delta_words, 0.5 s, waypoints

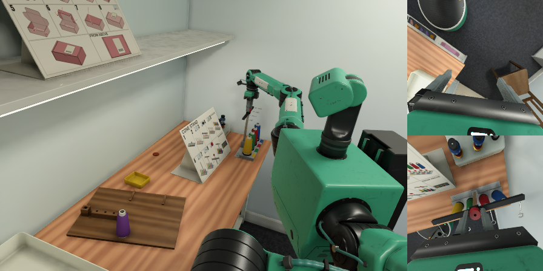R 328 613 1694, 1 100 1, 49 -1 87, 27. L 43 454 196, 0 100 0, 8 0 -100, 110. Base. Camera 881, 4 43 90, 100 -8 0

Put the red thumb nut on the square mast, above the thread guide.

R down 1 near 1 tipaway 1 cw 59 close 27 L right 0 tipaway 0 B500500500
